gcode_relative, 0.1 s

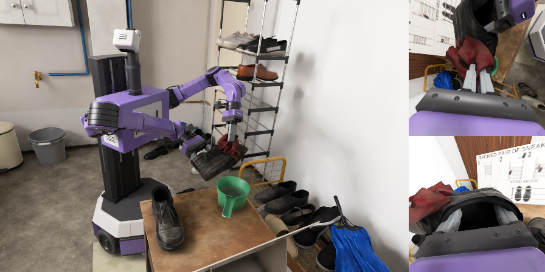R 544 -91 765, 94 -12 -32, -15 -98 -8, 75. L 558 38 817, 21 -44 -88, -78 46 -42, 10. Base. Camera 951 -834 1277, -46 77 -43, 84 54 6

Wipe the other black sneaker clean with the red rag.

T1 G91 G1 X0.0 Y0.0 Z0.0 A0.0 B0.0 C0.0 S94.0
T2 G91 G1 X3.5 Y13.9 Z-4.5 A0.0 B0.0 C0.0 S6.2
